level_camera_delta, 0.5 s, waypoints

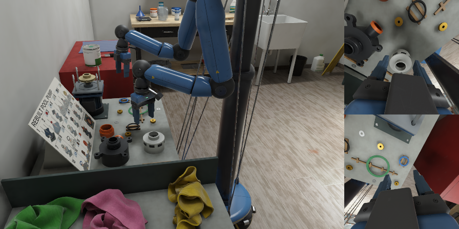R -272 530 1368, -8 100 -1, -69 -5 72, 63. L -118 586 977, 0 100 1, 73 0 68, 68. Base. Camera 724, 1 50 86, 100 -1 0

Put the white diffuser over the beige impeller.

R500500500 L544537463500475500500 B500500500
